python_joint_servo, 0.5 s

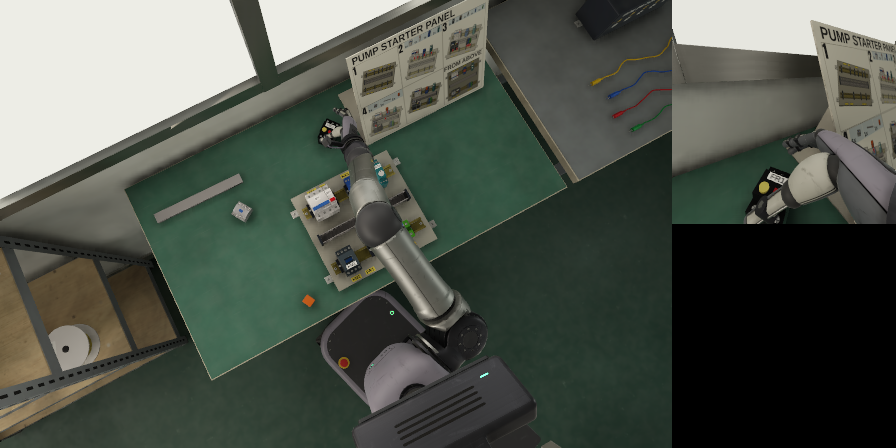R joints 114 3 -26 83 -6 21 89, 652 -360 91, 67 24 -71, 34 -94 0, 81, tips 13 -9 103, 20 88 105, 5 88 106, -9 34 55. Torso joints 806. Base. Camera 304 -37 1204, 12 -12 -99, -71 -71 0
arm.servo_j([1.994, 0.052, -0.447, 1.450, -0.097, 0.359, 1.562])
arm.gripper.move(0.081)
arm.move_thumb(0.013, -0.009, 0.103)
arm.move_index(0.020, 0.088, 0.105)
arm.move_middle(0.005, 0.088, 0.106)
arm.move_ring(-0.009, 0.034, 0.055)
torso.move(0.806)
base.move(0.000, 0.000, 0.000)

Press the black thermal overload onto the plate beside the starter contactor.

arm.servo_j([1.905, 0.063, -0.441, 1.401, -0.068, 0.396, 1.554])
arm.move_index(0.019, 0.088, 0.105)
arm.move_ring(-0.008, 0.034, 0.055)
